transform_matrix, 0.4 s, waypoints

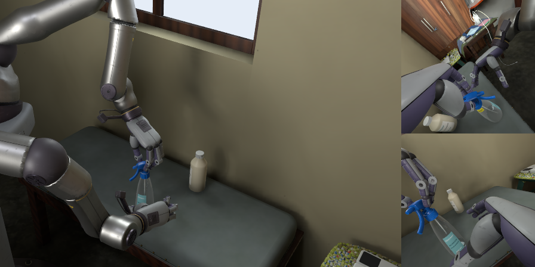R 477 213 107, -47 70 -54, 83 56 0, 106, tips 17 -13 136, 28 114 137, 6 116 138, -18 116 134. L 434 279 207, 1 0 -100, -94 35 -1, 14, tips 14 -34 136, 23 -63 138, 6 -68 138, -13 -59 133. Camera 832 -688 989, -19 82 -53, 96 27 7
right matrix: -0.307 0.829 -0.468 0.477 0.448 0.560 0.697 0.213 0.840 0.004 -0.543 0.107; gripper: 0.106; thumb: 0.017 -0.013 0.136; index: 0.028 0.114 0.137; middle: 0.006 0.116 0.138; ring: -0.018 0.116 0.134
left matrix: -0.350 -0.937 0.009 0.434 -0.937 0.351 0.004 0.279 -0.007 -0.007 -1.000 0.207; gripper: 0.014; thumb: 0.014 -0.034 0.136; index: 0.023 -0.063 0.138; middle: 0.006 -0.068 0.138; ring: -0.013 -0.059 0.133

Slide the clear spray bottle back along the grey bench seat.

right matrix: -0.306 0.827 -0.472 0.482 0.447 0.563 0.695 0.207 0.841 0.002 -0.542 0.115; index: 0.028 0.114 0.138
left matrix: -0.350 -0.937 0.009 0.434 -0.937 0.350 0.004 0.279 -0.007 -0.007 -1.000 0.207; gripper: 0.000; thumb: 0.020 -0.066 0.124; index: 0.022 -0.044 0.129; middle: 0.005 -0.056 0.133; ring: -0.013 -0.057 0.132
